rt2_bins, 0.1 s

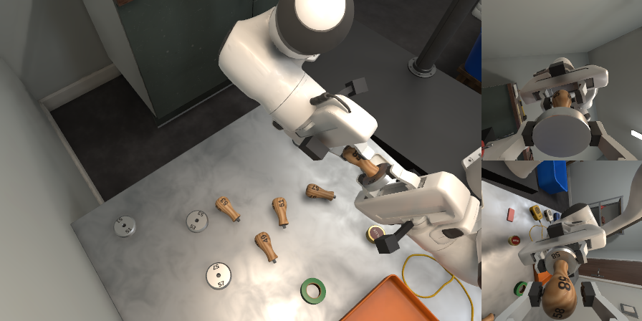R 481 89 284, -21 88 -43, 14 47 87, 45. L 470 143 254, 20 -88 44, -12 42 90, 57. Camera 823 163 796, -33 -34 -88, -71 70 0

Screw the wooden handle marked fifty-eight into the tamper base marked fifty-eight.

0 128 128 129 127 128 129 168 128 128 128 128 128 128 105
